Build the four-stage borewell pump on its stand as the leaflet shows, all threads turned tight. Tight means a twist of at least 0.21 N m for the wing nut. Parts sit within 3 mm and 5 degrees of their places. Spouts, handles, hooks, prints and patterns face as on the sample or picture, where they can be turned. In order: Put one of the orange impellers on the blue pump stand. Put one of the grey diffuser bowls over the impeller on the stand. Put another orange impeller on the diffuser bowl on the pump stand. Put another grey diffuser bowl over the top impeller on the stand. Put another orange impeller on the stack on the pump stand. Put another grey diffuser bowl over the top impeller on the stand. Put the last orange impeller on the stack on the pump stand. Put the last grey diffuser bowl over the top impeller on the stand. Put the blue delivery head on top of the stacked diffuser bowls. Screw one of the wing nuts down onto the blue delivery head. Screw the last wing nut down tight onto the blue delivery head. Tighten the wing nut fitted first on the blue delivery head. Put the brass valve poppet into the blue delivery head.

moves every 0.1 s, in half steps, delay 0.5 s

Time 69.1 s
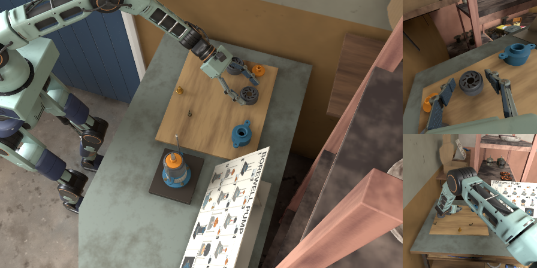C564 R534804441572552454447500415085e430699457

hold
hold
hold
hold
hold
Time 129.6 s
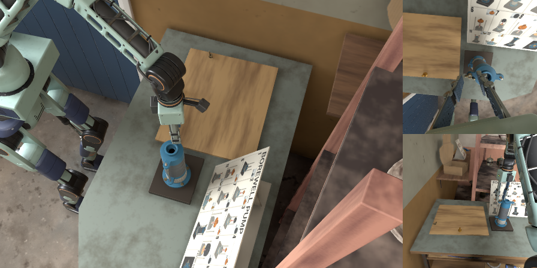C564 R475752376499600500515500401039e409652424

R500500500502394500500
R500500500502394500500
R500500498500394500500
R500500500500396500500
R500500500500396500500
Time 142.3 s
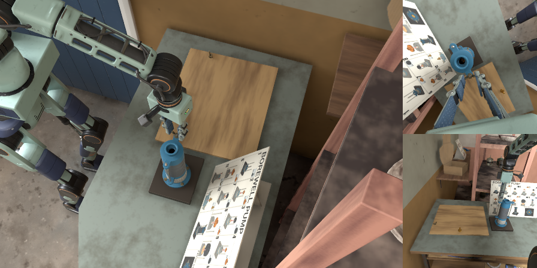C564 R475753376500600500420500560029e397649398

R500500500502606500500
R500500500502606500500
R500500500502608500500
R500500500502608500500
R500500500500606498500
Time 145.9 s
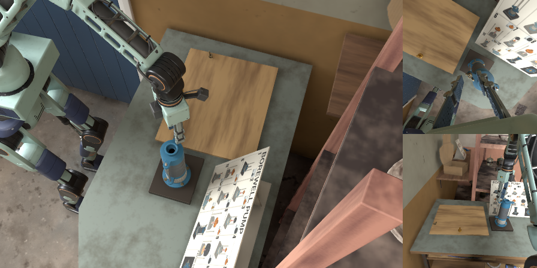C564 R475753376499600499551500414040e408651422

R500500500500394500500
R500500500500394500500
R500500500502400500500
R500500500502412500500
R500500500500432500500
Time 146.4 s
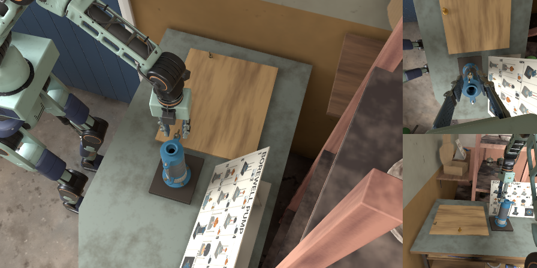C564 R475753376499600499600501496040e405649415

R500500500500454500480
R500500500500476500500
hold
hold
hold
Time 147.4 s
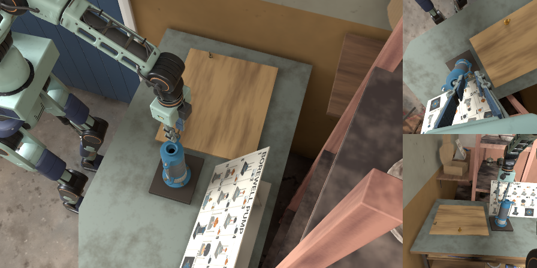C564 R475753376499600500552501585030e402649408

R500500500500560500500
R500500500500570500500
R500500500500566500500
R500500500500558500500
R500500500500544500500
R500500500500530500510
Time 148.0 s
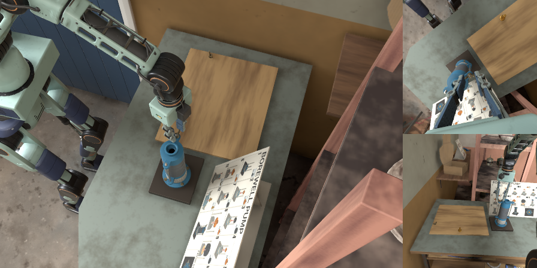C564 R475753376499600500565501576029e402649409

R500500500500514500500
hold
hold
hold
hold
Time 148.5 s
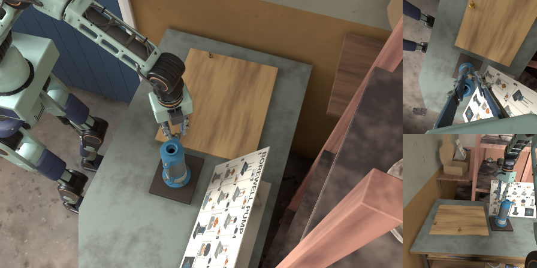C564 R475753376499600500595501530029e403649412

R500486500
R500474502
R501464511500496500500
R506464526500488500506
R512482552500476500500
R518508575500466500500
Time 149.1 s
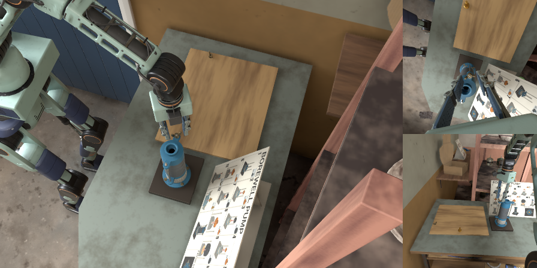C564 R475753376499600500597501524039e404649413

R523526590500460500500
R522536594500458500500
R522540594500458500500
R521540596500456500500
R522540594500456500500
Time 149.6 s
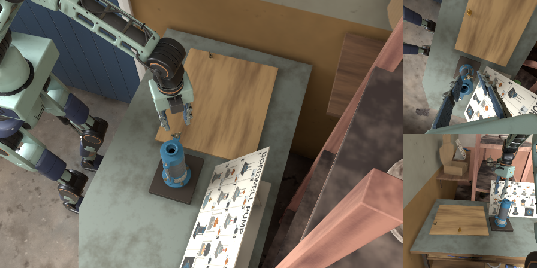C564 R477745382499600500594501533045e401647415

R522538594502458499500
R524540595502458499500
R522540594500458500500
R521540596500458500500
R522538594500458498500
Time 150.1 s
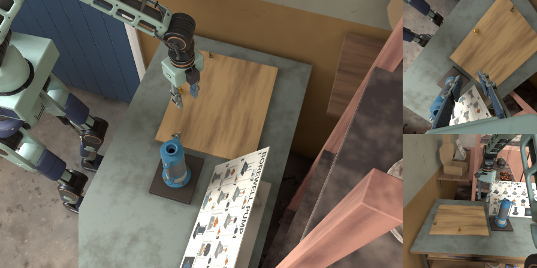C564 R483755407499600499574501567045e405649423

R522538592502458499500
R522540594502456499500
R523540597500456498500
R521538596500458498500
R522538594500458500500
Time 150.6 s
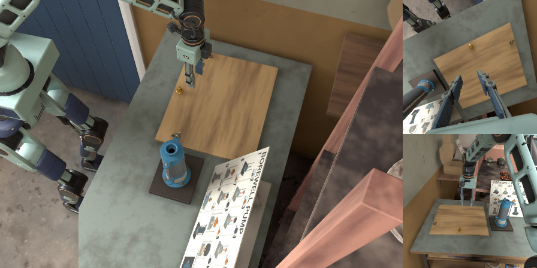C564 R489766433499600499541501591045e412655430

R522540592500458498500
R522540592500458498500
R520536585502460499500
R516528568502470499500
R511520548500480498500
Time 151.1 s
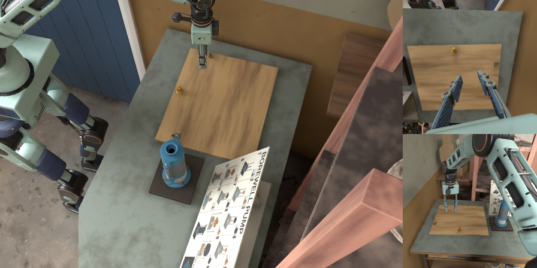C564 R495776459500600500501500600045e420666440

R507510529500486498500
R503506513
hold
hold
R500500500500500500500
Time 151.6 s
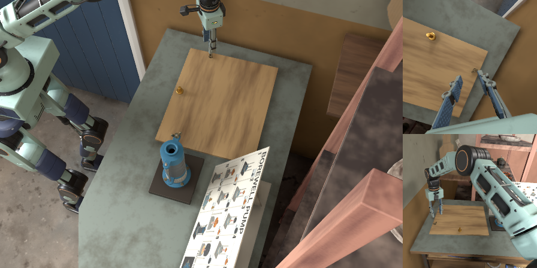C564 R501786482499600500465500594045e427683450

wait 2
R500510500
R500524498
R500542498
R500554498
R500556500
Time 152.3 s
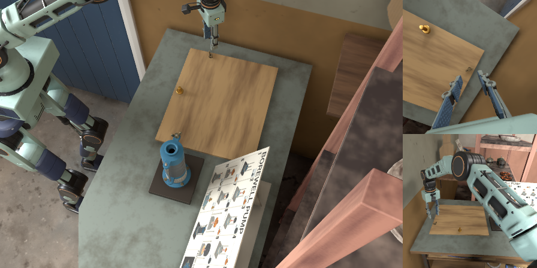C564 R502788486500600500459500591045e427686453

R500548500
R500536500
R500522500
R500510500
R500502500
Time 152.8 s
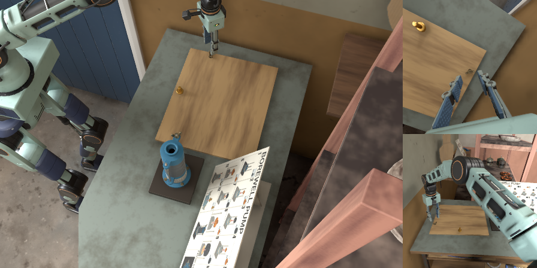C564 R502796486500600500459500591045e429691453

hold
R500500500500498500476
hold
hold
hold
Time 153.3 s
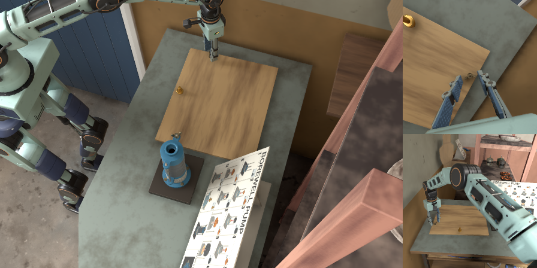C564 R502805486500600500459500591046e430696454

hold
hold
hold
hold
R500486500500498500500
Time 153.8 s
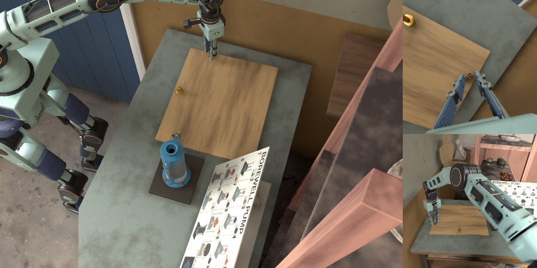C564 R502805486500600500458500591030e430696454

R500470498500494500500
R499446489500484500500
R494428476500476500500
R487422452500474500500
R481432429500476502500
R480444417500476502500
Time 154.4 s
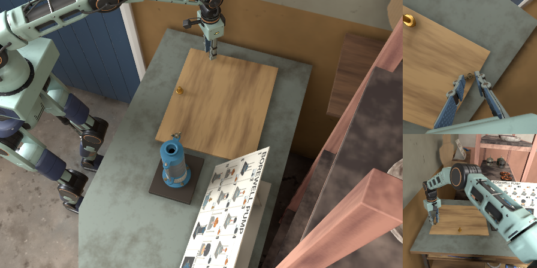C564 R502804486500600500458500591030e430695454

R479450410500478502500
R478456408500478502500
R476458405500476502500
R476458405500476500500
R478458406498478500500
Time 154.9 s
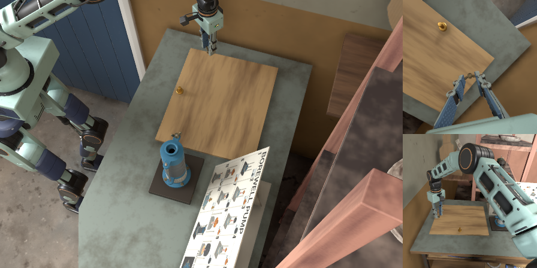C564 R499786476501600500441500581030e426678445

R478458406498476501500
R476460405500476502500
R477460403500478500500
R476458405500478500500
R478458406500476502500
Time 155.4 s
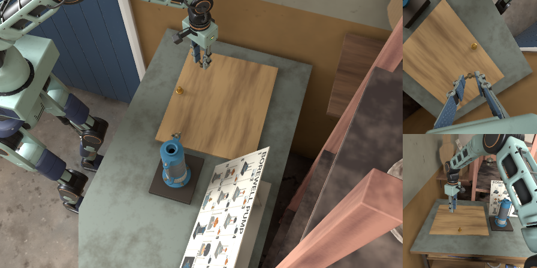C564 R493774451500600501425500566030e418663428

R478460408500476502500
R478458406498476500500
R476458407498476500500
R476458405500476500500
R478462406500478502500
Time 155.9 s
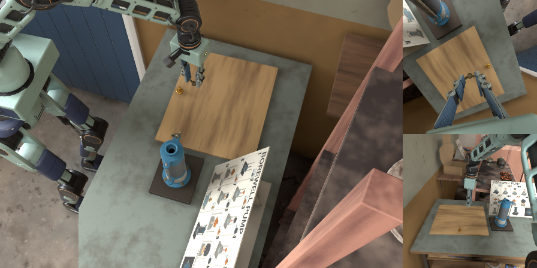C564 R486763425501600500412500548030e408653414

R479464404498478501500
R477470402498476500500
R475480401500476500500
R474490399500476500500
R475498401498476500500
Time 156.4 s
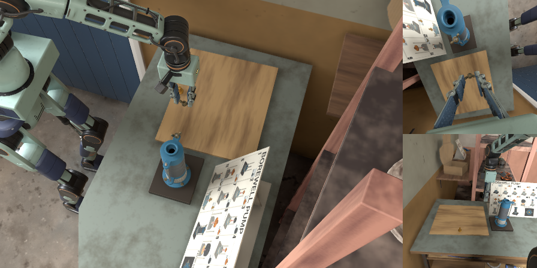C564 R480752402501600500404500528030e398648404

R478504406498478500500
R482504425498484500500
R488504448498488500500
R493500469498492501500
R496500484
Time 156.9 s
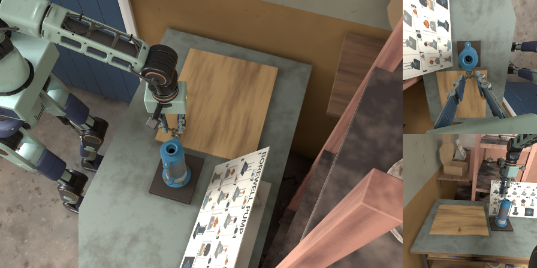C564 R474744375500600501400500506030e392647393

hold
hold
hold
hold
hold
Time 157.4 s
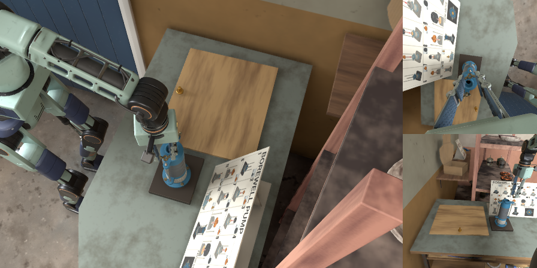C564 R469745355500600500401500489030e390650386

R500502500500486500500
R500504500500470500500
R500508500500450500500
R500512500500428500500
R500514500500414500500
R500514500500410500500
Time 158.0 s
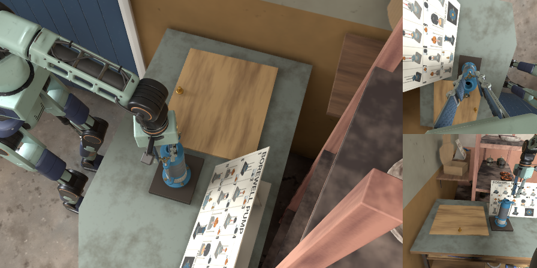C564 R468745354500600500401500488030e390650386

R500512500500420500500
R500510500500436500500
R500510502500460500500
R500512500500484500500
R500512500
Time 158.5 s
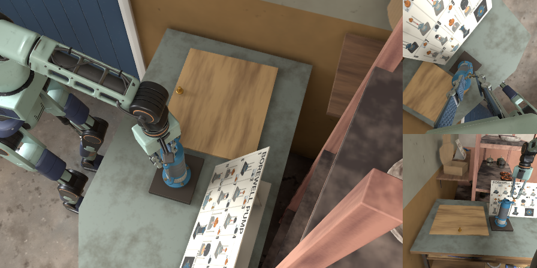C564 R469747354499600500421499439030e389652382

R500512500
R500510500500500500500
R500508500
R500506500
hold
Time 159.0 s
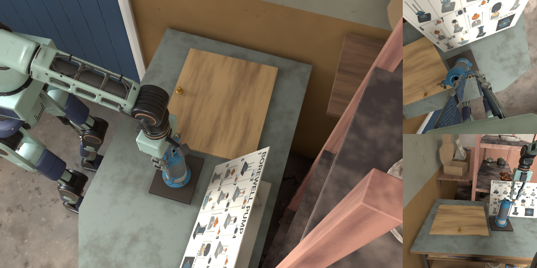C564 R469751354499600500459500409030e389654378

hold
R500506500500526500500
R500504500500556500500
R500504500500580500500
R500504500500598500500
R500502500500606500500
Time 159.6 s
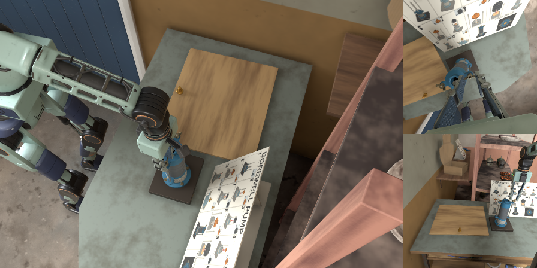C564 R469752354499600500460500409030e389655378

R500502500500606500500
R500502500500606500500
R500502500500606500500
R500502500500606500500
R500502500500606500500
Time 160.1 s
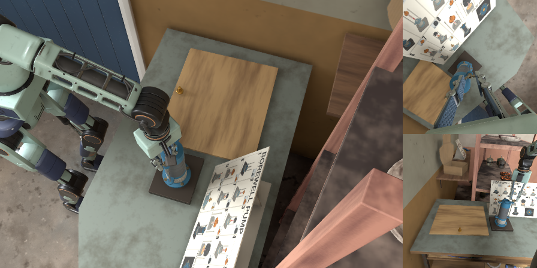C564 R469752354499600500417499444030e391653382

R500502500500606500500
R500502500500604500500
R500502500500604498500
R500502500500604498500
R500502500500604500500
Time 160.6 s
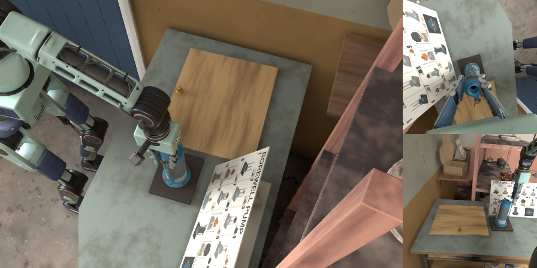C564 R468752354499600500408499539030e394651388

R502502500502606500500
R500502500502606500500
R500502500500604500500
R500502500502604500500
R500502500502606500500
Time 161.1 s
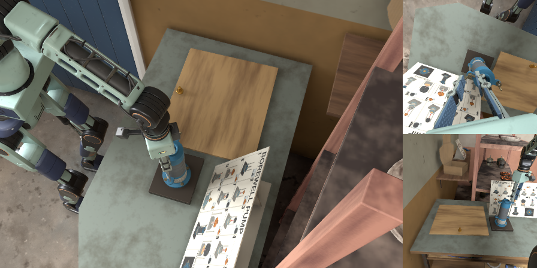C564 R468752354500600500483500598030e397650394

R500502500500606500500
R500502500500606500500
R500502500500606500500
R500502500500604500500
R500502500500604500500
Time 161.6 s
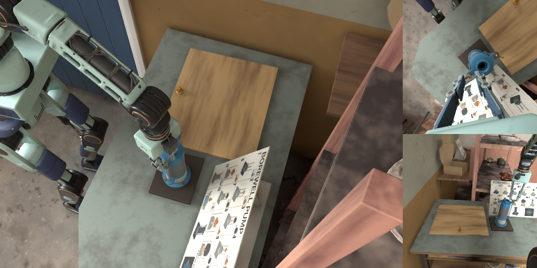C564 R468752354499600500573501568030e401651400

R500502500500604500500
R500502500500606500500
R500502500500604500500
R500502500500604500500
R500502500500606500500
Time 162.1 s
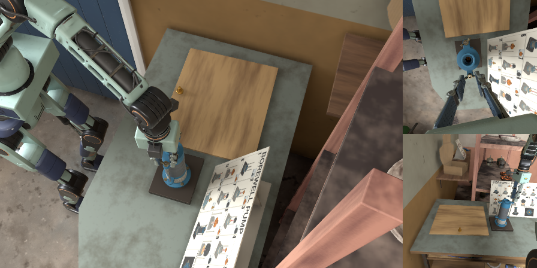C564 R468752354499600500597501475030e405652406

R500502500500606500500
R500502500500602500500
R500502500500592500500
R500502500500578500500
R500502500500558500500
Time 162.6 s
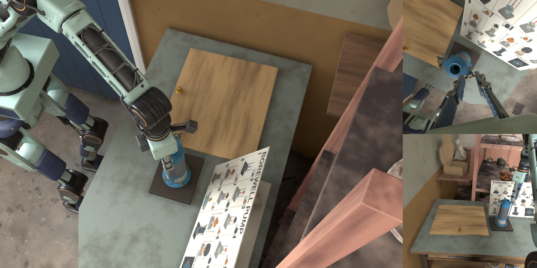C564 R468752354499600500542500409030e408654411

R500502500500540500510
R500502500500520500500
hold
R500500500500500500500
hold
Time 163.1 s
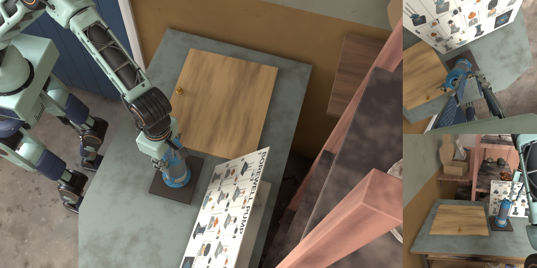C564 R468752354500600500446500416030e412657416

hold
R500498500500468500500
R500498500500434500500
R500498500500412500500
R500498500500400500500
R500498500500396500500
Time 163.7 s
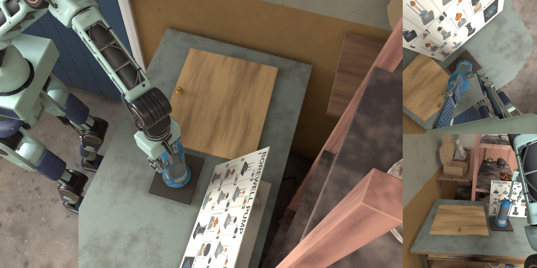C564 R468752354500600500432500427040e413657417

R500498498500396500500
R500500500500396500500
R500502500500396500500
R500500500500394500500
R500498500500396500500
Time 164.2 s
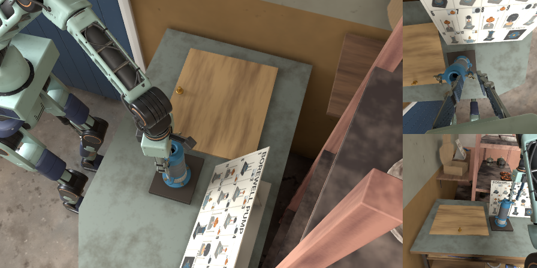C564 R468752354499600500496500400040e410655414

R498500500500396500500
R498500500500396500500
R500500500500396500500
R500500500500396500500
R500500500500396500500
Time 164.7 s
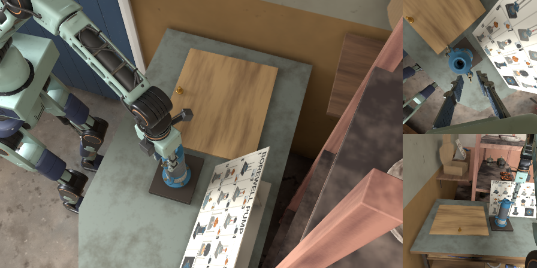C564 R469752354499600500581501442040e406653408

R500500500502394500500
R500500500502396500500
R500500498500396500500
R500500500500396500500
R500500500500394500500
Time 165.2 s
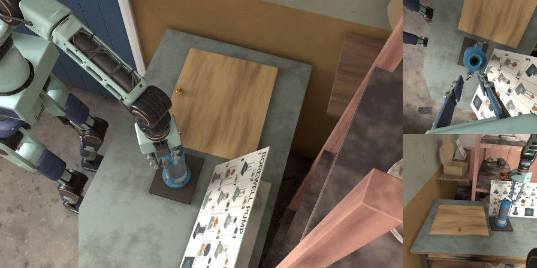C564 R468752354499600499597501526040e402651403

R500500500500396500500
R500500500500396500500
R500502500500396500500
R500502500500396500500
R500500500500396500500
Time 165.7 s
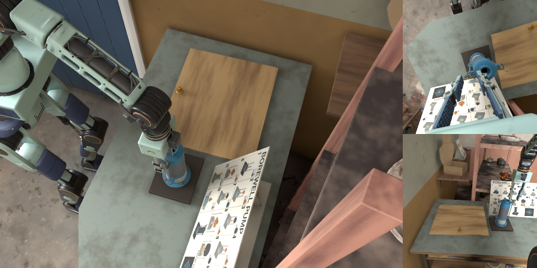C564 R468752354499600500521500598040e399651397

R500500500500394500500
R500500500500396500500
R500500500500396500500
R500500500500396500500
R498500500500396500500
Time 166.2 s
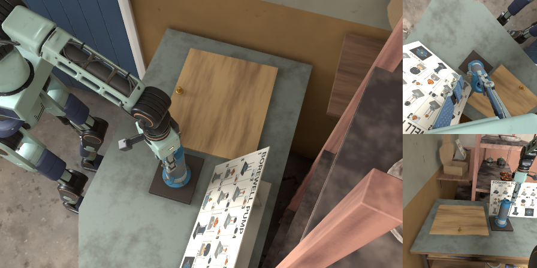C564 R468752354499600500430500572040e396651391

R498500500500404500500
R500500500500412500500
R502500500500432500500
R500500500500456498480
R500500500500478498500
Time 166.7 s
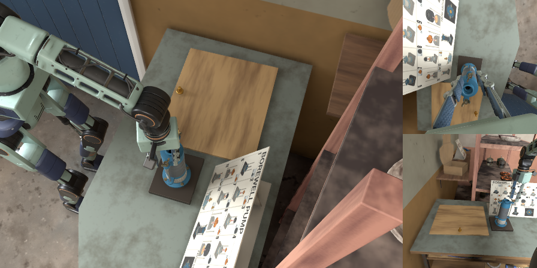C564 R468752354499600499402499481040e393652385

R500500500500492500500
hold
hold
hold
hold
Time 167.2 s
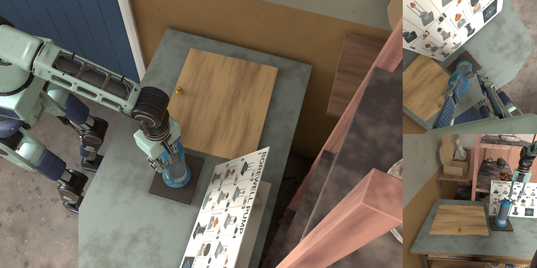C564 R468752354500600500433500426036e390654381

hold
R500500498500528500500
R500500498500558500500
R500500498500582500500
R500500498500598500500
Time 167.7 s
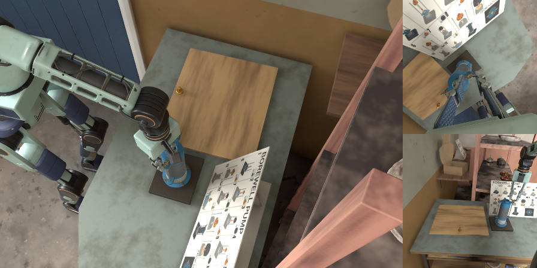C564 R468752354500600500434500425029e390654380

R500500498500604500500
R500500498502606500500
R500500498502606500500
R500500498500606500500
R500500500500606502500
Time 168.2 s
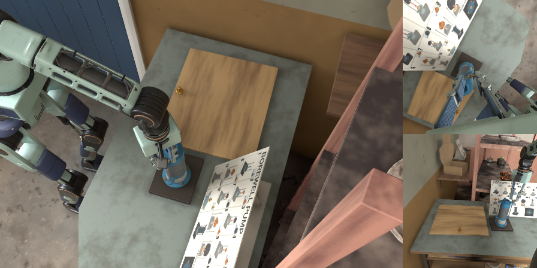C564 R468752354500600500407500464029e391653383

R500500500500606502500
R500500500500606500500
R500500498500606500500
R500500498501606502500
R500500500502608500500
